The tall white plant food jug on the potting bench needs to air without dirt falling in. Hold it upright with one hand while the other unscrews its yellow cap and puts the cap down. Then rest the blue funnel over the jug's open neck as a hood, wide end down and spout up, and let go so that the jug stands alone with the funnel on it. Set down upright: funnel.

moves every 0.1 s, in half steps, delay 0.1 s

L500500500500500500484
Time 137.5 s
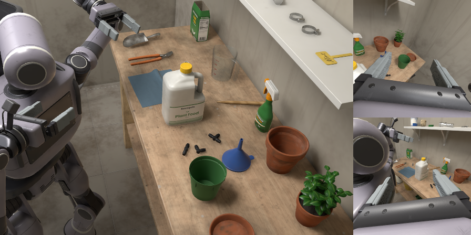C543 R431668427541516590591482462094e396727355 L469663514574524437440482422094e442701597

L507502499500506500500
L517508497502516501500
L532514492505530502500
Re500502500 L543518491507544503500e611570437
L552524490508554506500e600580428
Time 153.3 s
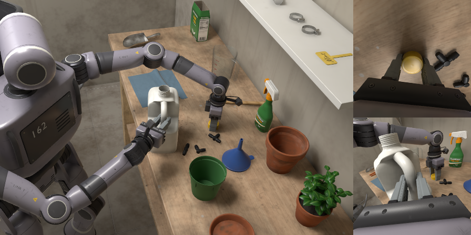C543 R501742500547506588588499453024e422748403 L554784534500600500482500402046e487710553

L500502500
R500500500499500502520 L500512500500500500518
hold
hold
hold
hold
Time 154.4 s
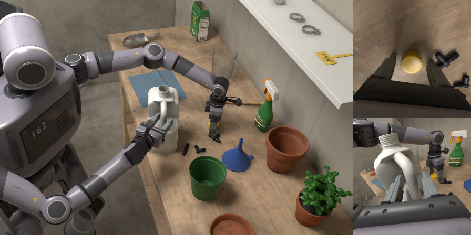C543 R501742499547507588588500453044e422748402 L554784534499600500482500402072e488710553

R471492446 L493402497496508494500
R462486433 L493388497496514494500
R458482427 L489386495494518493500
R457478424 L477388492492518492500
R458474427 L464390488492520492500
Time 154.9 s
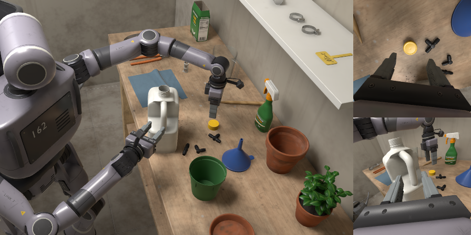C543 R492739483548507588588500452044e415747385 L552758533504600496472497404072e483699562

R468478444 L454394484493520490500e467468540
R479486462 L448394484494520489500
R489494484 L444400484495520491500
L438406481495520491500
L427418477494520489500
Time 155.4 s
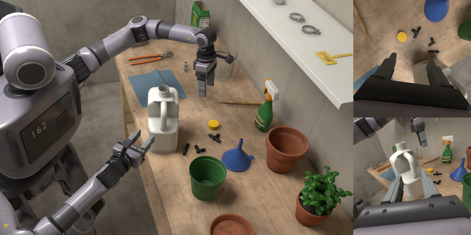C543 R485735470547507588588500453044e407746373 L540729528512599488454495411072e474692573

R500500500 L414436473494520489500
L402454470496520489500
L398470468496518489500
L398488468495518491500
L402498470497516492500
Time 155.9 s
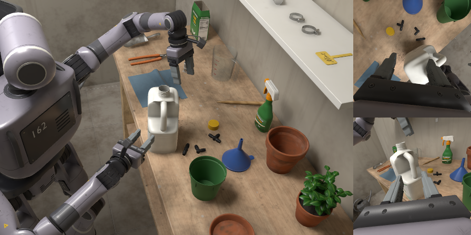C543 R485735470547507588588500453044e407746373 L516712521521596481438498421072e466694582

L425504476498512495500
L451504483499508497500
L475504491498504499500
hold
hold
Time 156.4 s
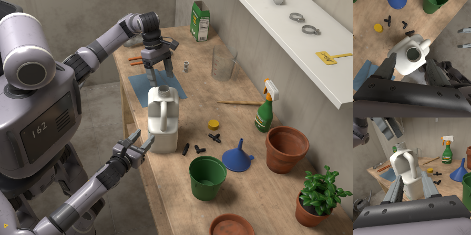C543 R485735470547507588588500453044e407746373 L498712515525594476431500428072e462698586

hold
hold
L502512495
L504526491502502501500
L507538488
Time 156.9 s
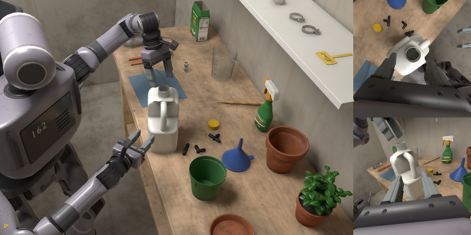C543 R485735470547507588588500453044e407746373 L498713515525594476431500428072e462698586

L510544487
L509538491
L505526493497500501460
L502512496498500499460
L501502498500500500460
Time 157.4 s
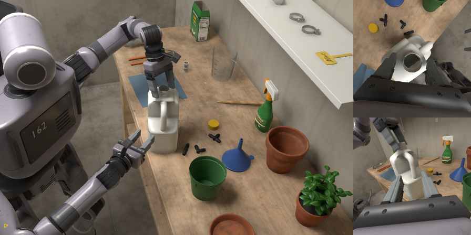C543 R485735470547507588588500453044e407746373 L501723512524594476430500429072e463701586

hold
L500500500500500500460
L500500500500500500490
L500500500500500500490
L499496502500498500490
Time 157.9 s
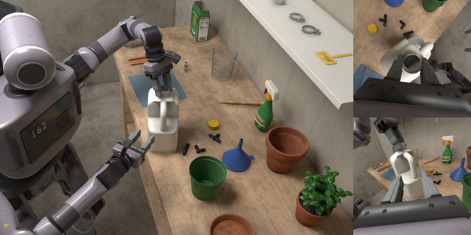C543 R485735470547507588588500453044e407746373 L501723512524594476430500428041e463701586

L503490503500496500500e497492501
L507478510500484500500e498486499
L512468518501470498500e501488498
L518466528501456498500e502488496
L523466537499448497500e497490501
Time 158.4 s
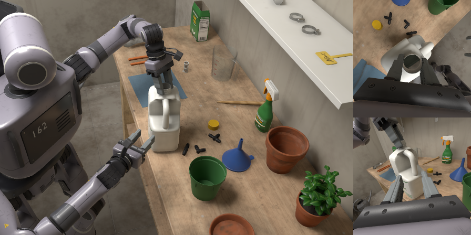C543 R485735470547507588588500453044e407746373 L502720514526595480440500420040e463699586

L526474544499442497500
L525484546499442497500
L525494546500442500500
L525494546500442500500
L525492546501442498500
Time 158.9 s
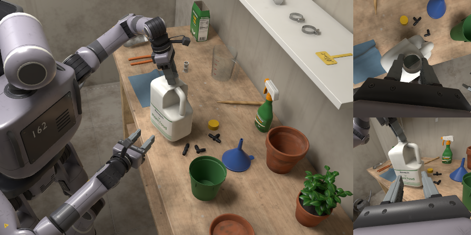C543 R485735470547507588588500453044e407746373 L510717526533594496490500401040e463698586

L524492544501444498500
L523494543498444499500
L520498544500444500500
L520504539500446500500
L516510533501448498500e501494498
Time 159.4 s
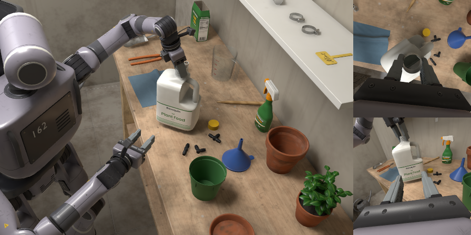C543 R485735470547507588588500453044e407746373 L517717539530594515544500410040e464698585

L510514522501460498500e500498500
L505512513500474500500
L499508506
L497502501500496500500
hold
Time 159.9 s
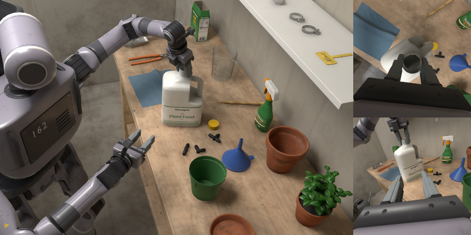C543 R485735470547507588588500453044e407746373 L520723545524594523571500429040e464698584

hold
L499496497
hold
hold
L498498499
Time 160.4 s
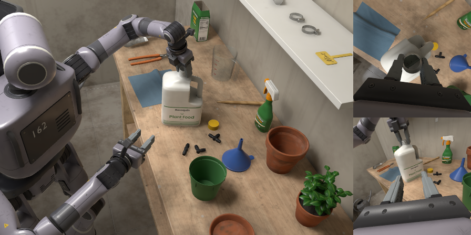C543 R485735470547507588588500453044e407746373 L520723545524594524571500430040e464698584

L498508499500500500523
hold
hold
hold
hold
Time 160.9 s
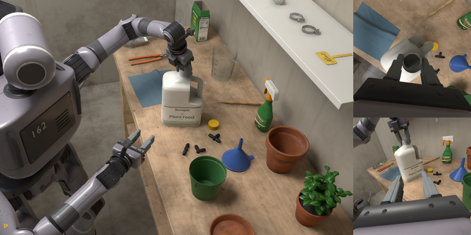C543 R485735470547507588588500453044e407746373 L520723545524594524571500429058e464698584

hold
L500496500
L500474500
L501452498500500500492
L509460489500502500500
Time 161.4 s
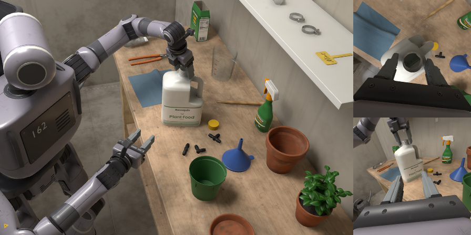C543 R485735470547507588588500453044e407746373 L520722545524594524571500430063e465698584

L519482476500504500500e511470481
L535492456500512500500
L549490439498520499500
L559500426497530501500
L562512420497538501500
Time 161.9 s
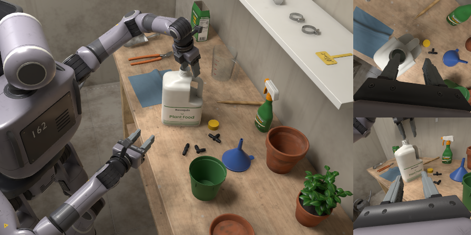C543 R485735470547507588588500453044e407746373 L527715536526594521564500424055e469689576

L562528420497540501500
L562538420498542499500
L562546420497544497500
L560550424498542495500e528506451
L558554427498542495500e526506450
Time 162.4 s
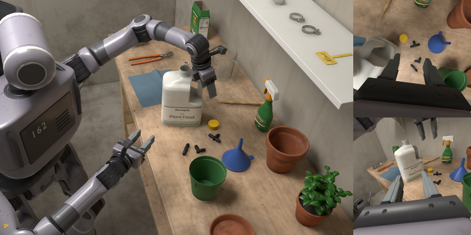C543 R485735470547507588588500453044e407746373 L544723514531595509531499405055e479686561

L557558427499542493500e529518449
L556560428499542493500e526524450
L555560430501540492500e527528444
L553556434501538492500
L546550441500536491500
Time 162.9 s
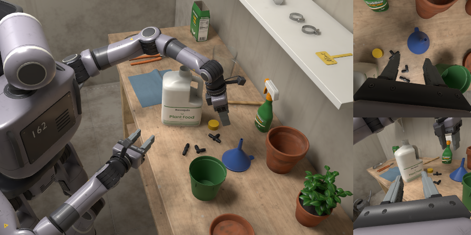C543 R485735470547507588588500453044e407746373 L559739494537593496493499400055e487691546

L535536456499526493500
L523524473500516496500
L510512487
hold
hold
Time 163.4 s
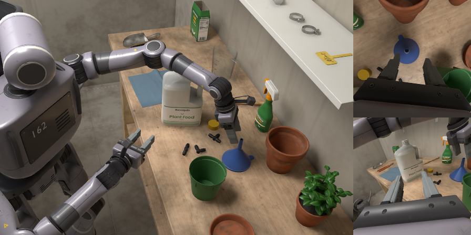C543 R485735470547507588588500453044e407746373 L567748484539591489472500404055e490697536

L500500500500502500500
hold
L507502505500500500488
L517508516
L525520518
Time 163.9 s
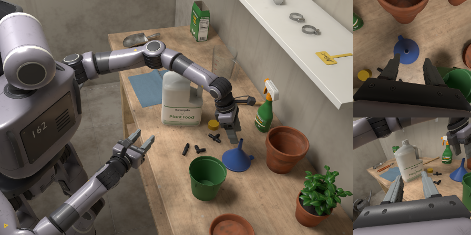C543 R485735470547507588588500453044e407746373 L568748484539591489472500404055e490697536

L530534511500498500500
L528546501
L526552496
L522544494498500499500
L515534496
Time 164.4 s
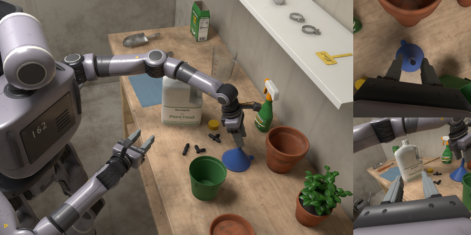C543 R485735470547507588588500453044e407746373 L575758486539592489472500404043e492704529

L510520498
L503510499
hold
hold
L502498501500500500469
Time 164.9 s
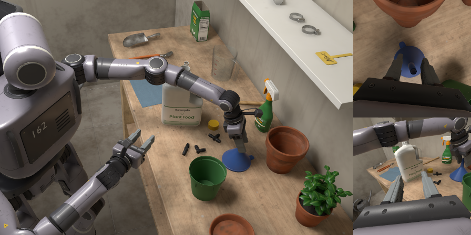C543 R485735470547507588588500453044e407746373 L577763486539591488472500404043e492708525

hold
hold
hold
hold
hold
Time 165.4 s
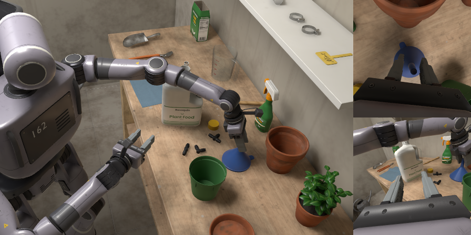C543 R485735470547507588588500453044e407746373 L577763486539591488472500404023e492708525

hold
hold
L497494501500500500495
L493480506
L487458514
L479436523
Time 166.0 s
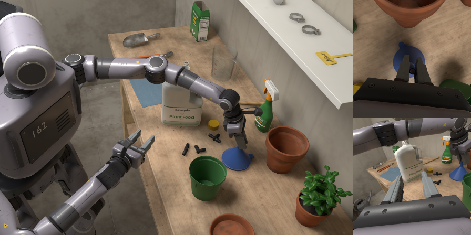C543 R485735470547507588588500453044e407746373 L577761486539591488472500404017e492706527

L468422532
L460420541
L455422548
L452422549
L450422550e472464564
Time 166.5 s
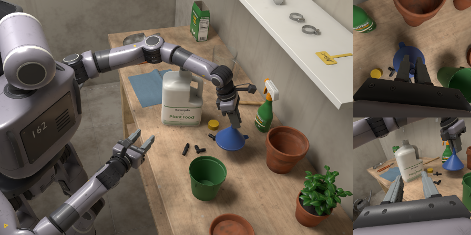C543 R485735470547507588588500453044e407746373 L568741496540591488472500404017e488695545

L451422551502500501500
L451424551
L451422551
L452422549
L455420548
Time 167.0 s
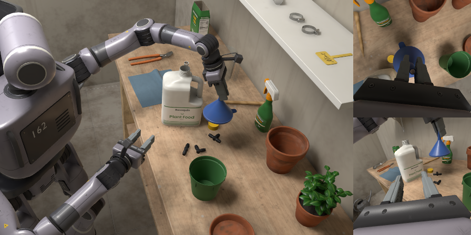C543 R485735470547507588588500453044e407746373 L555720509540591489473500404017e480688561

L455418548
L454422550
L451428552
L446438557e470492533
L441456559e466504542
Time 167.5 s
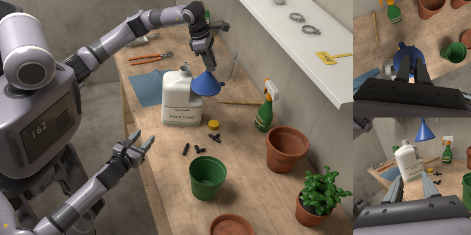C543 R485735470547507588588500453044e407746373 L541698523539591489473500404017e473685570

L436478566e466522548
L438504566
L445528559
L458544545
L474554528
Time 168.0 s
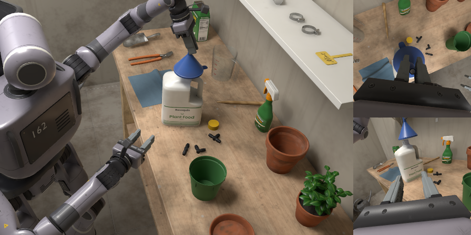C543 R485735470547507588588500453044e407746373 L525695540539591488473499404017e464693583

L488550512
L497540503
L500526500
L500514500
L498508499
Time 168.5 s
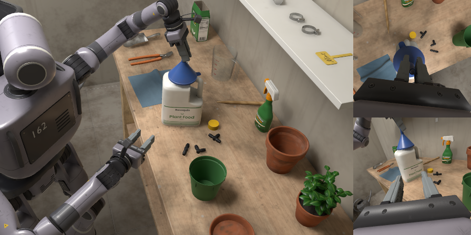C543 R485735470547507588588500453044e407746373 L521706544539591489473500404017e460702589

hold
hold
L500508500
hold
L500500500500500500500
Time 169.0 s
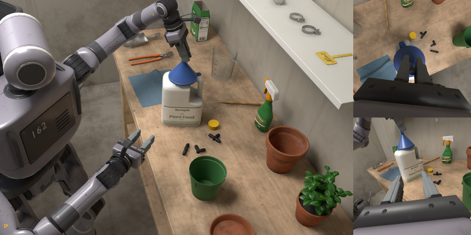C543 R485735470547507588588500453044e407746373 L521706544540591489473500404017e459702589

hold
hold
hold
L500500500500500500539
hold
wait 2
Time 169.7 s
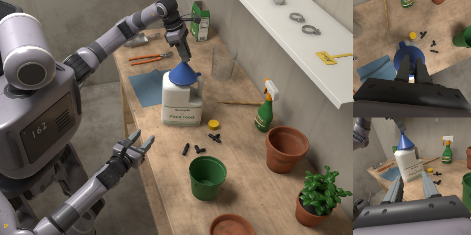C543 R485735470547507588588500453044e407746373 L521706544540591489473500404028e459702589

hold
hold
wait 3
Le508506497
hold
L500502500501500503500
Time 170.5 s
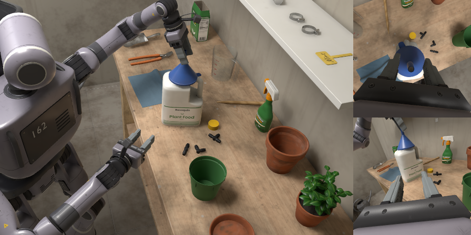C543 R485734470547507588588500453044e407746373 L521706544540591489473500404056e460703588

Le508506497
L500500500
Le504510500
hold
L497500501e504508500
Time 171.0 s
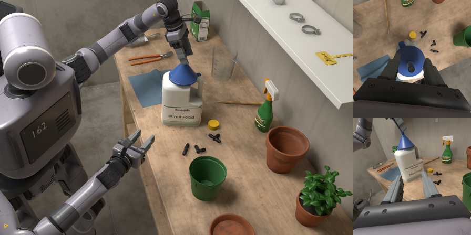C543 R485735470547507588588500453044e407746373 L521706544539591489473500404056e461704588

L490496502e499508502
L480494506501500498500
L462484512500500496500
L450480515498500495500
L450482515497500492500
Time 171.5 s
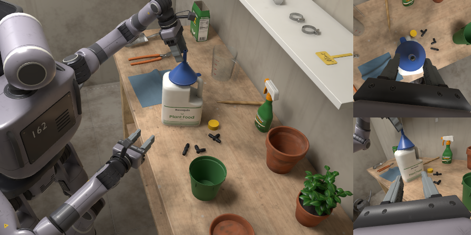C543 R485735470547507588588500453044e407746373 L515704546541590488473500404056e460706589

L455488513497500492500
L452488514498500490500
Re500500500 L444488517497500488500e451512526
L433488518495500482500
L440490517496500485500
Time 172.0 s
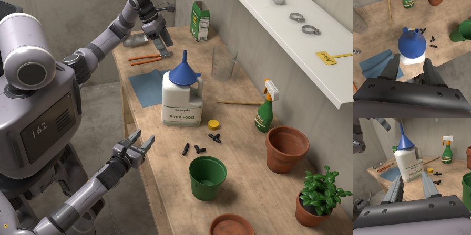C543 R485735470547507588588500453044e407746373 L501700550551585486473500404056e450709595

L460492511496500489500e455510517
L481498504e474502510
L493500501e489500504
hold
hold
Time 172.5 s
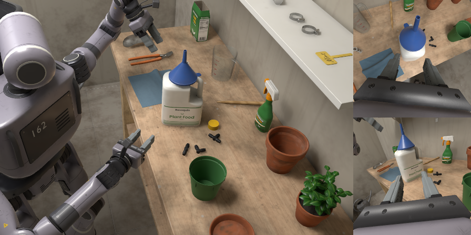C543 R485734470547507588588500453044e407746373 L493698552557581484473500404056e439711599

hold
L500500500
hold
hold
hold
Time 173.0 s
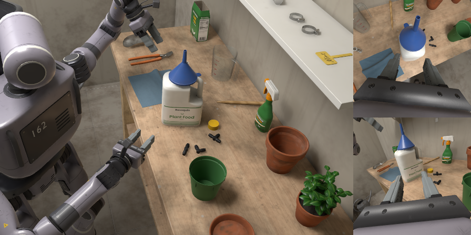C543 R485735470547507588588500453044e407746373 L493698552556581484473500404056e439711599

hold
hold
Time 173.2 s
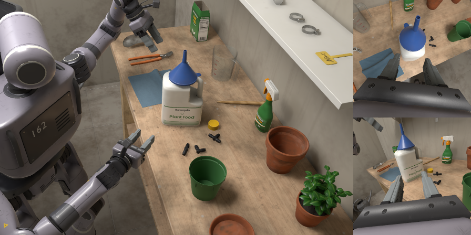C543 R485735470547507588588500453044e407746373 L493698552556581484473500404056e439711599

hold
hold
hold
hold
hold
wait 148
done
